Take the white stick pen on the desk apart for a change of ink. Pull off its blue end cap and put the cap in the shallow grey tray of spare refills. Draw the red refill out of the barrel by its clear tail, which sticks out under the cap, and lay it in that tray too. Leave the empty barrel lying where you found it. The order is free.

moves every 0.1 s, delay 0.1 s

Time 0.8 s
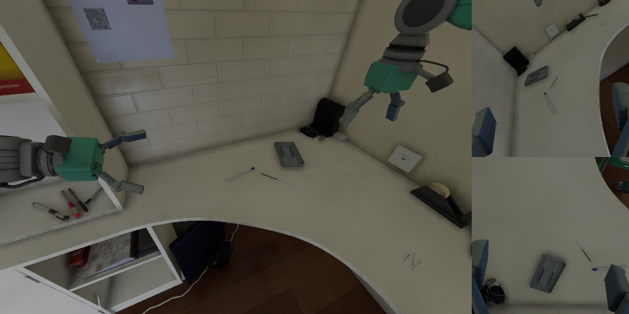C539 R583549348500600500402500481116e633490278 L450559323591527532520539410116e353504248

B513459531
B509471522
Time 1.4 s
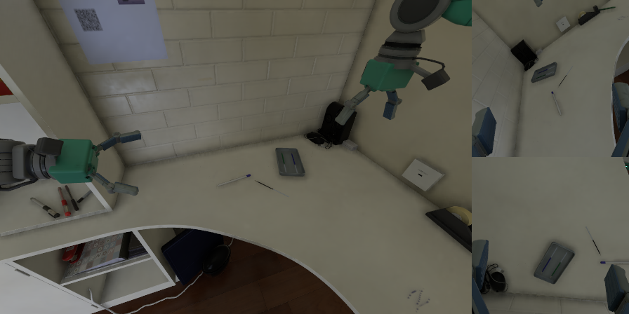C539 R579549347500600500402500480116e631489281 L447559323591527532520539410116e352504245

L501498499
hold
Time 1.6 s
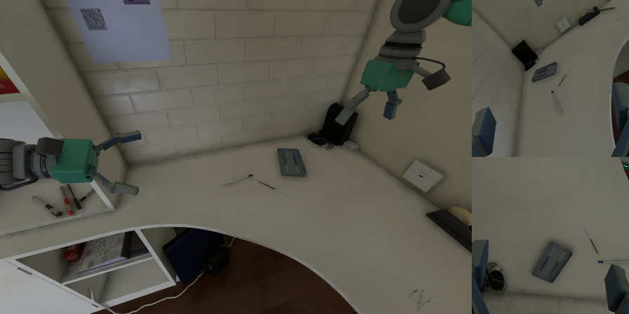C539 R580548348500600500402500480116e633489281 L447559323591526532520539410116e354504245

hold
hold
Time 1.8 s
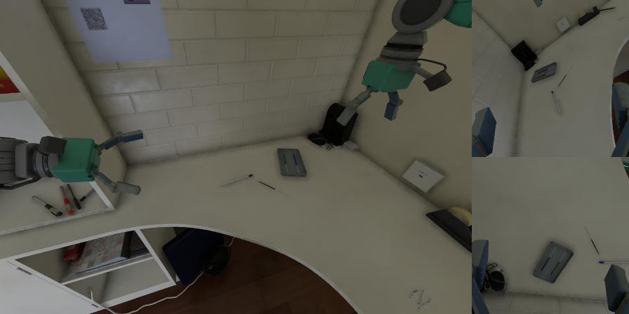C539 R581549348500600500402500480116e634490281 L448559323591527531520539410116e354504246

hold
hold
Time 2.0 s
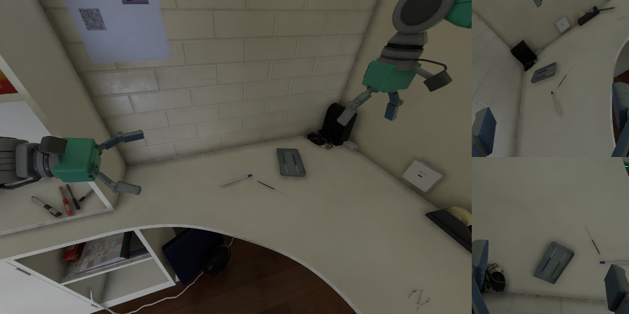C539 R581549348500600500402500480116e633490281 L448559323591527531520539410116e354504246

R496500499500503501500 L503501502499499501500
R491504500501507502500 L508505506497498502500
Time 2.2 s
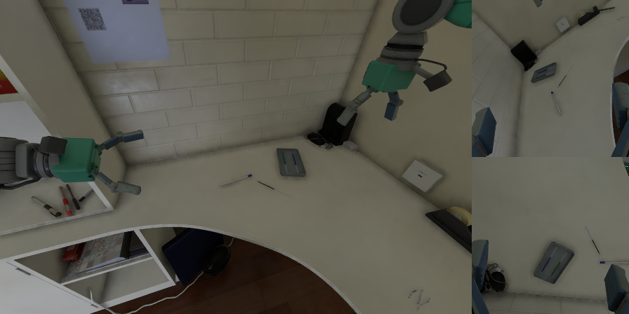C539 R581549348500600500402500481116e634490281 L448559323591527532520539410116e354504246

R484510501501513504500 L516511512495497505500
R478515502502518507500 L522517518493496507500
